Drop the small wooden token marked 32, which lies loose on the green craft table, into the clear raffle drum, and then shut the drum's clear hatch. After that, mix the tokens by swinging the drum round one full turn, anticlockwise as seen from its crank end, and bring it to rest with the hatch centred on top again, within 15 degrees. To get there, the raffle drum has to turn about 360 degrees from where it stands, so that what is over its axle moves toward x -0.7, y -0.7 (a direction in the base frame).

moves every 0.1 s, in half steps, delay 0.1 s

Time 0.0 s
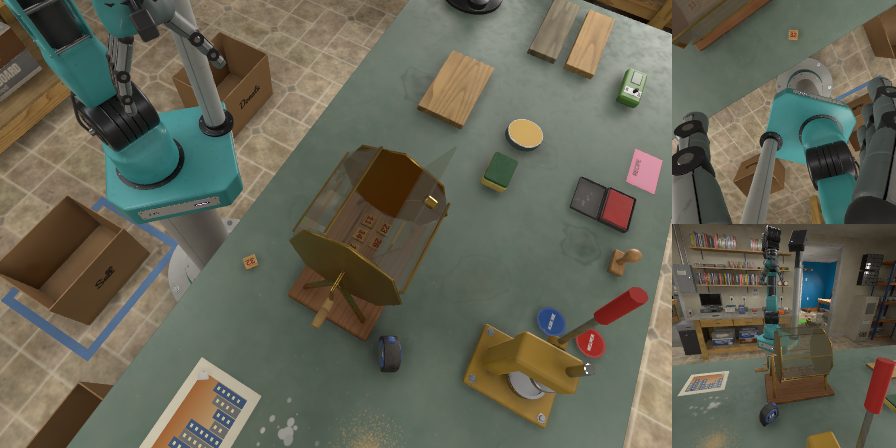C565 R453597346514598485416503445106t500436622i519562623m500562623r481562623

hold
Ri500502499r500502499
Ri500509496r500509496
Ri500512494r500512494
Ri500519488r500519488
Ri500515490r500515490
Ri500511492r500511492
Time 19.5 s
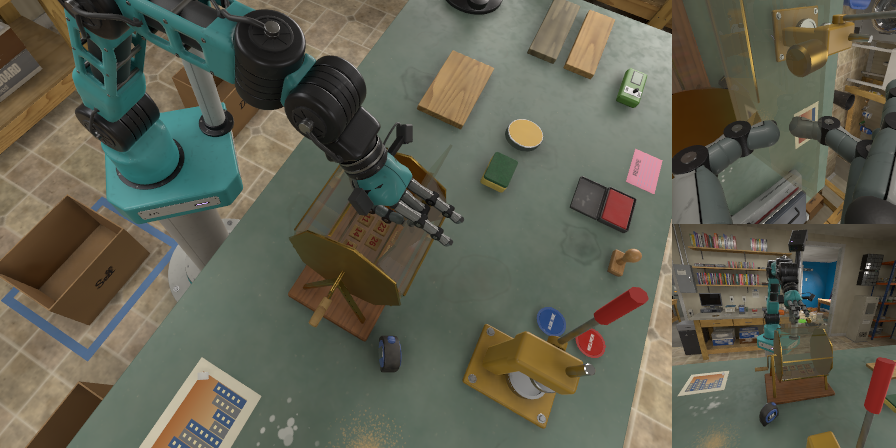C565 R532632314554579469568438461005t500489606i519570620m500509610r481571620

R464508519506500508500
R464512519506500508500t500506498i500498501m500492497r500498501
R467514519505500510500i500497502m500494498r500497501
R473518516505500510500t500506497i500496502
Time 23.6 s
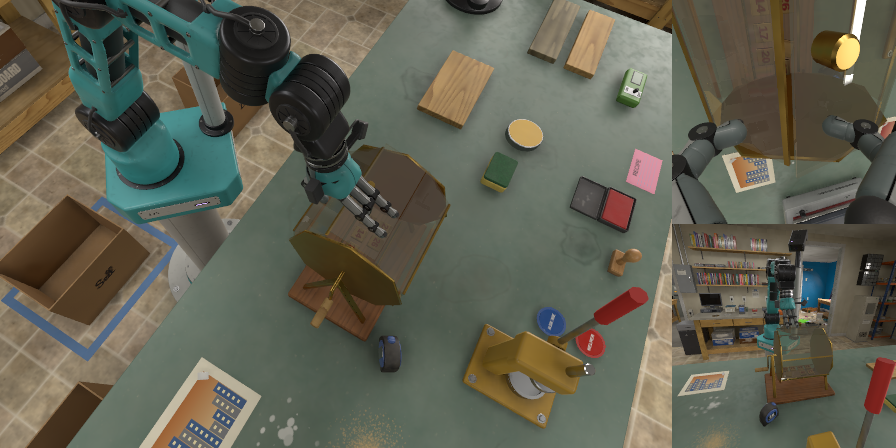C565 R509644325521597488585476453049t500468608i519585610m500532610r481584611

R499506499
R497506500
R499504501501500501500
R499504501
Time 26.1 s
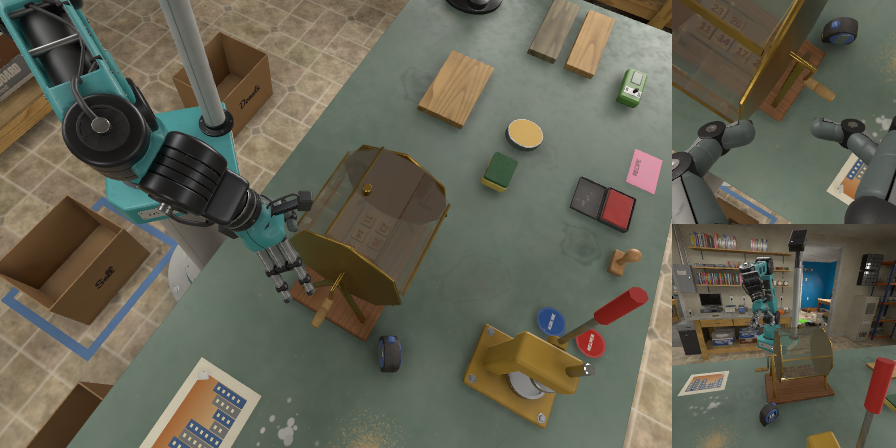C565 R490646308555584501501501400036t500473608i519584611m500525609r481584611

R473540461553568483500
R485548460552568487500
R496556462550568488500
R504560466549570490500t500500499r500503497
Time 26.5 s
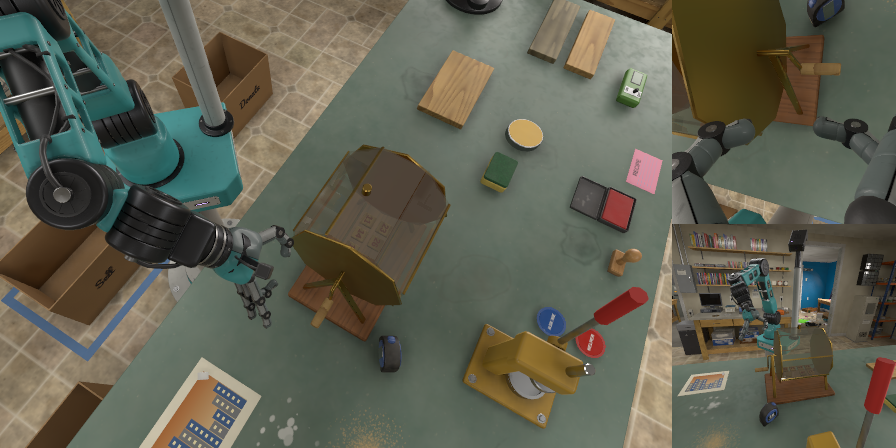C565 R486655300565576501456539419038t500473608i519583611m500526609r481584610

R508564470548572491500
R513566474548572491500
R516568479546572490500r500502498
R516566482545572489500
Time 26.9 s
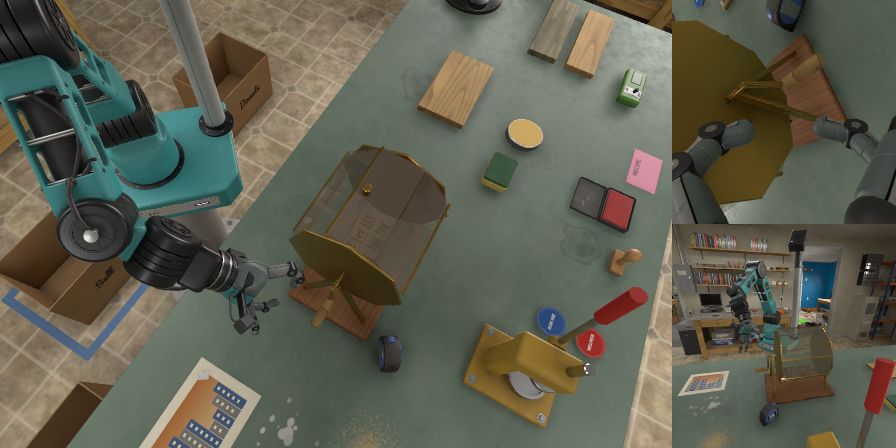C565 R488669294568573492429563469037t500473608i519583611m500526609r481584610

R516562488540570488500
R514556491536564486500
R515544495526546488500
R515532495517530493500
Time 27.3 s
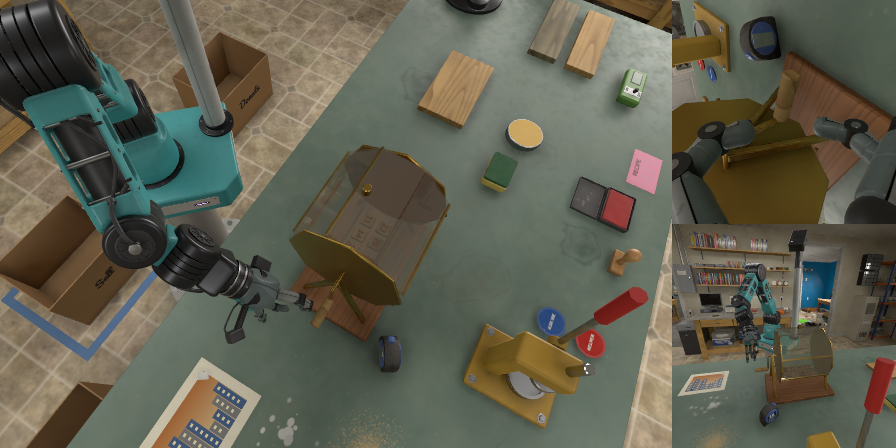C565 R492681291569570480433572519037t500473607i519583611m500526609r481584611

R510516498508516497500
hold
R500500500
hold
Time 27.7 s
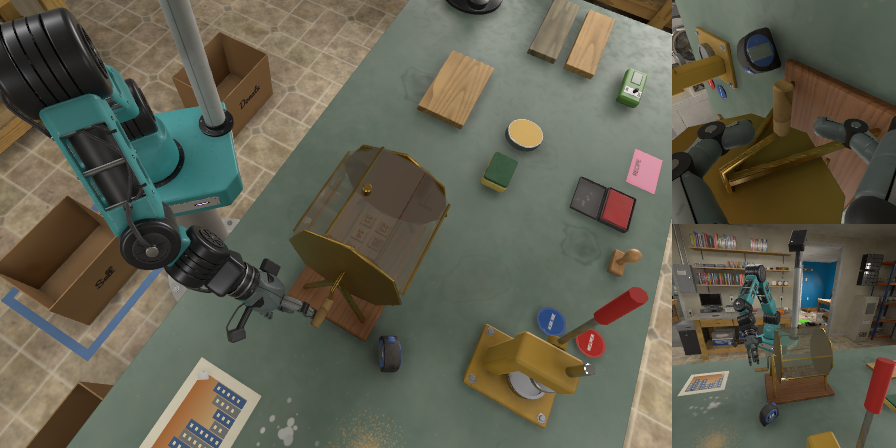C565 R493683291568570478435572526037t500473607i519583611m500526609r481584611

R503502500
R514512496
R527524494
R538536491
R543542487t500502500m500498500
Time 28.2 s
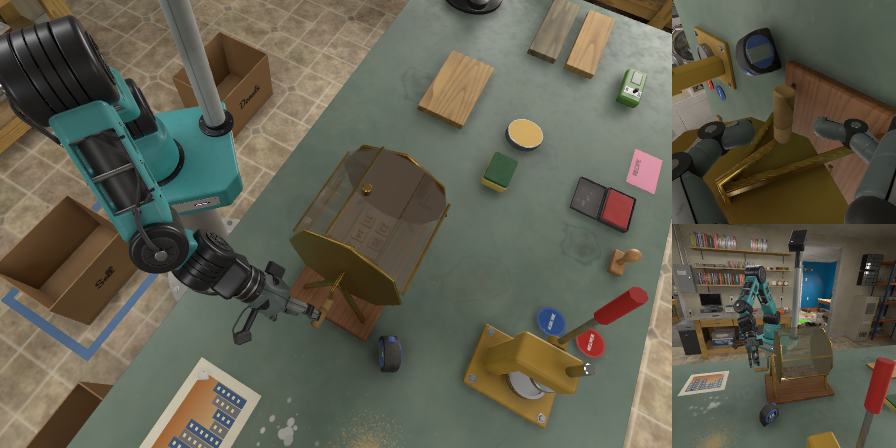C565 R497687290568570478435572526037t500473607i519583611m500526609r481584611

R543542487t500505500m500495500
R540540488t500508500m500492500
R532532491t500508500m500492500
R522524493t500501500i500502498m500497499r500502498
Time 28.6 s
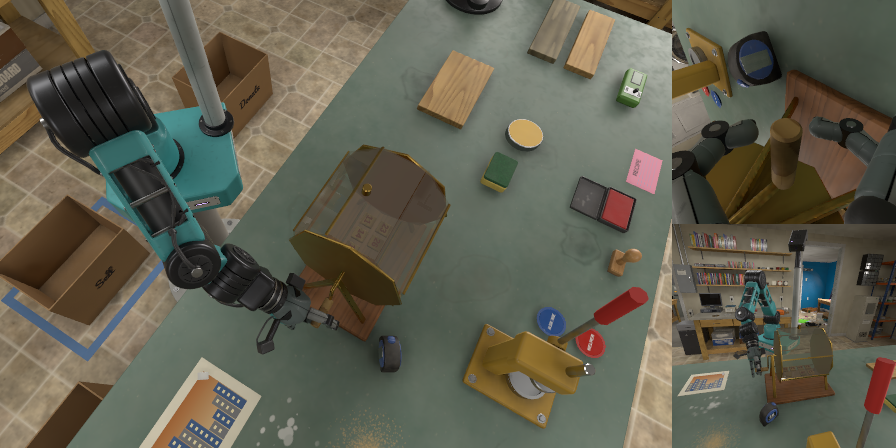C565 R505695288568570478435572526027t500478608i519583611m500520609r481584611

R511512496t500497500i500503497m500499500
Rt500499500m500497500
Rt500503500i500503497
Rt500505499m500495500r500503497
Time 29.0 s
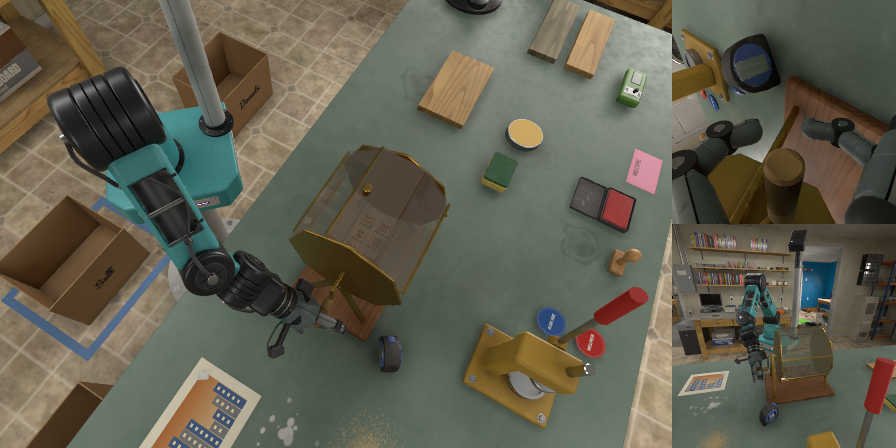C565 R507698287568570478435572526024t500478608i519583611m500517609r481583611

Rt500506499m500495500
Rt500505500m500495500
Rm500495500
Rt500503500m500495500
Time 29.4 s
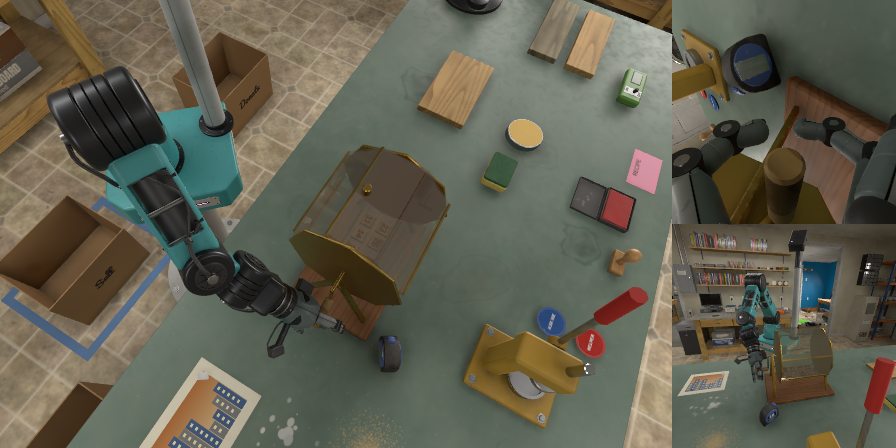C565 R507698287568570478435572526013t500484608i519583612m500511609r481583611

Rt500504500m500495500
Rt500504499m500495500
Rt500505499m500495500
Rt500505500
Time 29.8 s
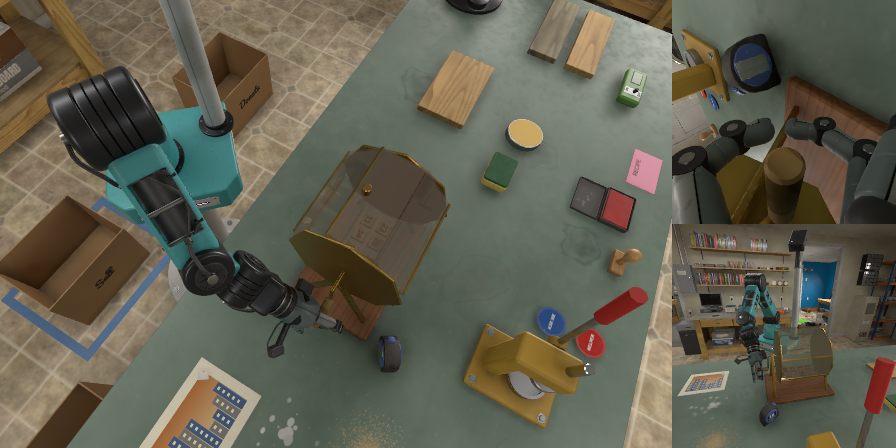C565 R507698287568570478435572526003t500487608i519583612m500506609r481583611

Rt500504500
Rt500504500
Rt500505500
Rt500505500
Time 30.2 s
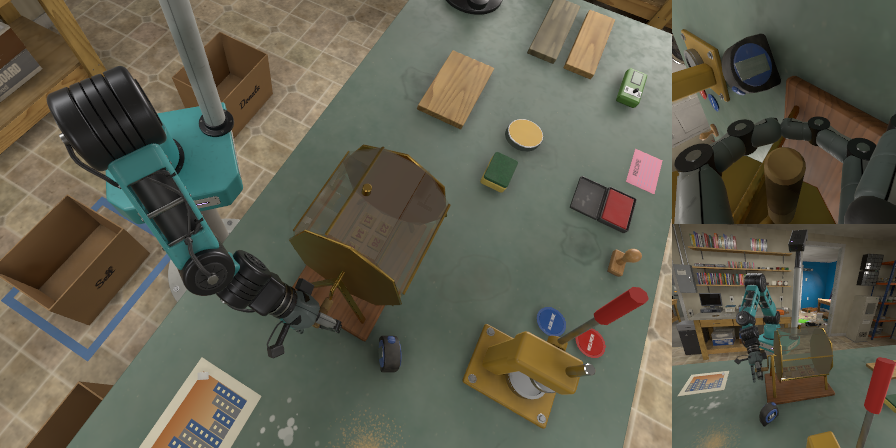C565 R507698287568570478435572526000t500492608i519583612m500504610r481583611

Rt500502498i500503498m500496497r500502498
Ri500501499m500495497r500501500
R501500499t500501498i500499500r500499500
R510502495i500498502r500499501
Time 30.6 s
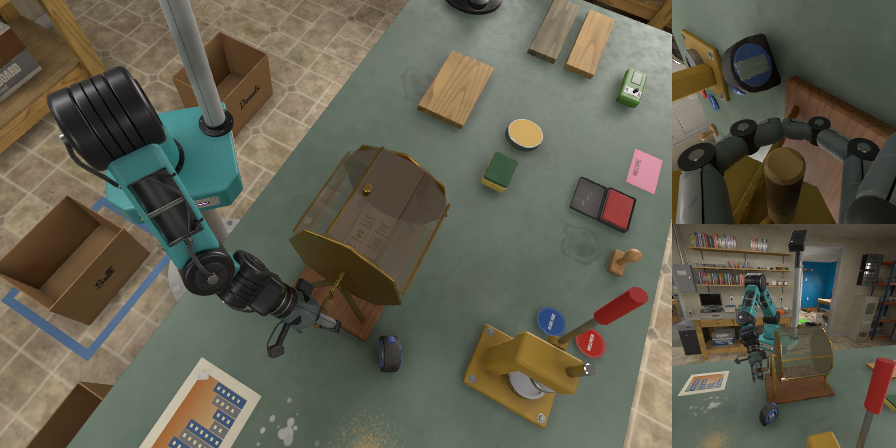C565 R507698287568570478435572526000t500492608i519583611m500503609r481582612

R519504490i500495504r500497502
R529506485i500495504r500495503
R535504478i500498502m500497498r500497502
R544498475t500501499i500499501r500497502
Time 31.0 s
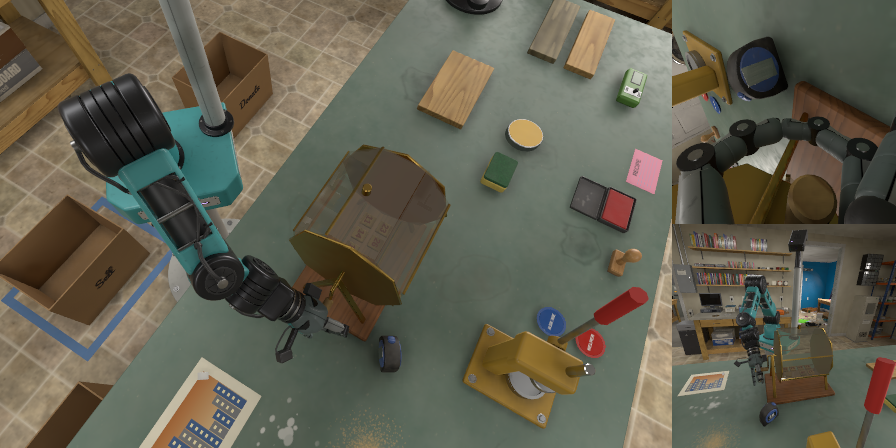C565 R513699284568570478435571526000t500492608i519579615m500503609r481578615

R551484470m500496498
R548468473i500501499
R542452476
R532442482
